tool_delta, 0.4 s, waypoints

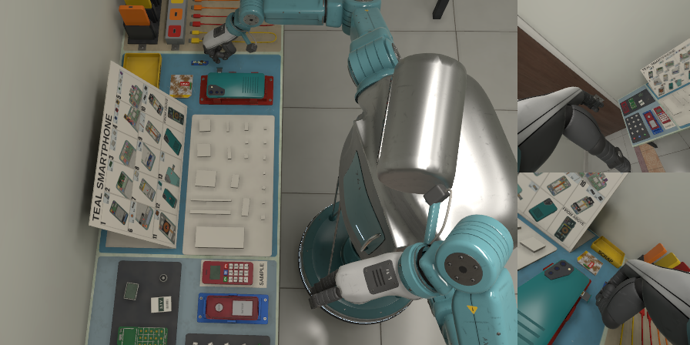R -167 1424 822, 0 99 -12, -100 1 4, 0, tips 23 46 82, 17 51 126, 6 43 77. L 111 813 99, 0 100 0, 97 0 24, 96, tips 15 12 123, 21 -106 124, 4 -106 125. Base. Camera 2296, -3 95 32, 100 4 0

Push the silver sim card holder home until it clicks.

R498496515499506500500t497498498i501497499m500500498 L500500500
